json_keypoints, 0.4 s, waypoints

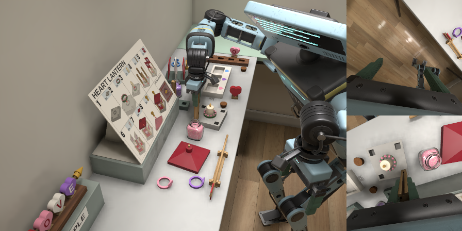R 489 -186 114, -1 0 -100, 60 80 0, 18. L 418 436 268, 0 0 -100, 0 -100 0, 110. Base. Camera 803 856 889, -16 -77 -61, -97 22 -3
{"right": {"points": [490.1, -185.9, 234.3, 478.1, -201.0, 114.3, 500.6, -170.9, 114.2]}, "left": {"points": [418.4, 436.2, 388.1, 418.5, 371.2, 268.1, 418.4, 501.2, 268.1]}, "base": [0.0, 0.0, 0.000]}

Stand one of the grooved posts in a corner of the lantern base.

{"right": {"points": [489.6, -186.3, 226.6, 482.7, -194.5, 106.6, 495.0, -178.4, 106.5]}}
